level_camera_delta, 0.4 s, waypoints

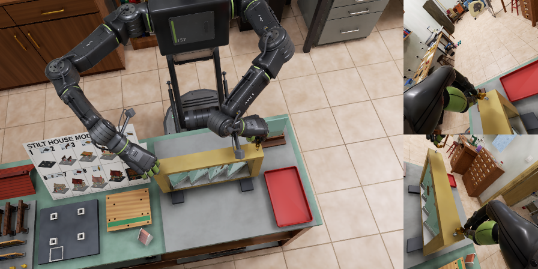R -231 1045 381, 11 99 -5, 86 -12 -50, 0, tips 14 42 124, 21 55 126, 4 52 124, -13 48 121, -28 50 109. L 130 1043 471, 11 99 4, -94 12 -31, 0, tips 14 -40 124, 21 -53 125, 4 -49 125, -13 -47 122, -28 -49 109. Base. Camera 2107, -6 90 43, 100 6 0

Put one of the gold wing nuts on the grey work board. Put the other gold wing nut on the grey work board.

R499499537501527501500t503507498i499494498m500500500r500500500l500500500 L476498524500552501500t501494498i500505498m500501500r500500499l500500500 B500500500
